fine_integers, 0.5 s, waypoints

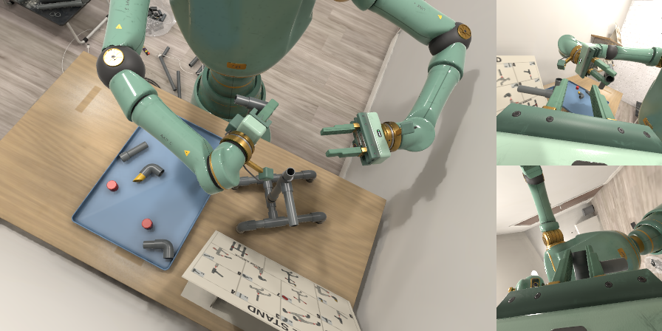R 417 68 308, -83 51 -21, 9 -24 -97, 25. L 490 202 315, 17 -98 0, -98 -17 0, 42. Base. Camera 802 -47 921, -37 11 -92, -3 99 12
41655,6818,30823,-16904,-7771,8321,2521,48980,20202,31535,13361,-11268,13376,4192,0,0,0

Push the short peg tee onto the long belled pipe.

45901,9919,33937,-18713,926,9774,0,48974,20173,31543,13359,-11274,13380,4192,3,4,-1
